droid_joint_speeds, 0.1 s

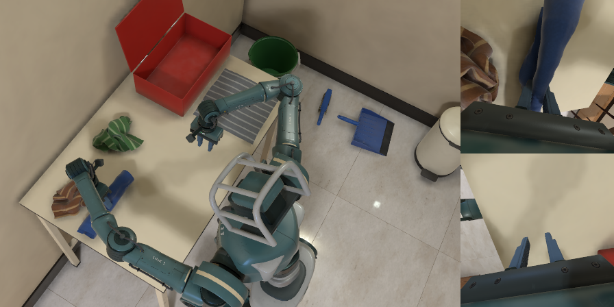R joints 113 66 -104 123 -75 87 -36, 366 -253 89, -2 9 -100, 100 2 -2, 32. L joints 95 8 -102 39 -67 105 -59, 552 116 51, -36 0 -93, -93 0 36, 19. Torso joints 263. Base. Camera -71 557 1758, 18 -44 -88, -87 -50 7

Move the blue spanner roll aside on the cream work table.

[0.00, 0.00, 0.00, 0.00, 0.00, 0.00, 0.00, 0.71, -0.09, -0.14, -0.02, -0.27, 0.02, 0.15, -0.10, 0.91, 0.000, 0.000, 0.000, 0.00]
